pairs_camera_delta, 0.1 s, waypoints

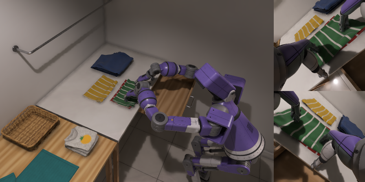R 46 -22 1751, 6 76 65, -95 -14 26, 90, tips 15 -6 125, 21 99 126, 3 98 125, -13 100 121. L -25 78 1639, 6 76 65, 84 31 -45, 90, tips 14 6 124, 21 -99 125, 4 -99 126, -12 -99 122. Base. Camera 2032, 5 -72 -69

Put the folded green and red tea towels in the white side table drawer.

R: position x=+9 y=-8 z=+13 rotation rx=+0.1 ry=-0.1 rz=-0.1 grip=+1 thumb thumb_x=+0 thumb_y=+1 thumb_z=+0 index index_x=+0 index_y=+0 index_z=+0 middle middle_x=-1 middle_y=-1 middle_z=+0 ring ring_x=+0 ring_y=+0 ring_z=+0 | L: position x=+10 y=-8 z=+12 rotation rx=-0.1 ry=+0.2 rz=-0.6 thumb thumb_x=+0 thumb_y=-1 thumb_z=+0 index index_x=+0 index_y=+0 index_z=+0 middle middle_x=+1 middle_y=+0 middle_z=+1 | base forward=+0 left=+0 turn_left=+0.0
